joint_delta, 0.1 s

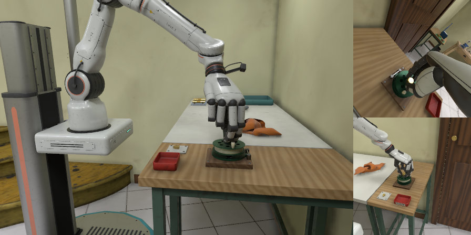R joints 5 17 110 -63 55 82, 610 -161 83, -1 0 -100, 33 -94 -1, 14, tips 23 45 176, 34 80 178, 8 79 177, -14 59 81, -31 59 74. Torso joints 443. Base. Camera 564 -910 310, -15 96 -22, 99 15 -2

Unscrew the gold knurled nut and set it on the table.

R544448571546300379487t499524492i497488496m500488494r500502499l501500499 B500500500
